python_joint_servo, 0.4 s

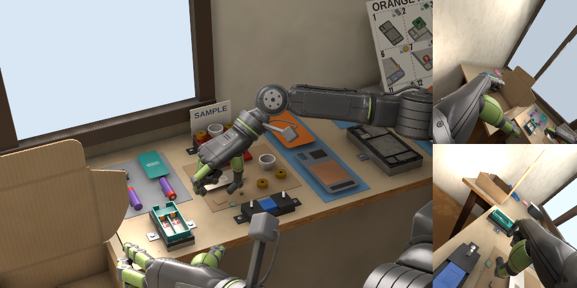R joints 77 13 -71 62 102 -56 -39, 578 73 34, 3 24 -97, 21 95 24, 32, tips 16 13 114, 16 78 110, 7 43 74, -10 40 66, -22 39 59. L joints -18 53 94 142 89 -90 88, 276 405 289, 76 -53 -38, -60 -79 -9, 96, tips 15 12 123, 21 -106 124, 4 -106 125, -13 -107 122, -28 -104 102. Torso joints 273. Base. Camera -271 795 900, 63 -54 -56, -67 -74 -4
right.servo_j([1.348, 0.229, -1.246, 1.084, 1.785, -0.973, -0.688])
right.gripper.move(0.032)
right.move_thumb(0.016, 0.013, 0.114)
right.move_index(0.016, 0.078, 0.110)
right.move_middle(0.007, 0.043, 0.074)
right.move_ring(-0.010, 0.040, 0.066)
right.move_little(-0.022, 0.039, 0.059)
left.servo_j([-0.312, 0.930, 1.640, 2.479, 1.553, -1.571, 1.530])
left.gripper.move(0.096)
left.move_thumb(0.015, 0.012, 0.123)
left.move_index(0.021, -0.106, 0.124)
left.move_middle(0.004, -0.106, 0.125)
left.move_ring(-0.013, -0.107, 0.122)
left.move_little(-0.028, -0.104, 0.102)
torso.move(0.273)
base.move(0.000, 0.000, 0.000)

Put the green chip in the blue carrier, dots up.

right.servo_j([1.413, 0.274, -1.351, 1.198, 1.653, -0.984, -0.405])
right.gripper.move(0.018)
right.move_thumb(0.017, 0.023, 0.107)
right.move_index(0.017, 0.068, 0.107)
right.move_little(-0.021, 0.039, 0.060)
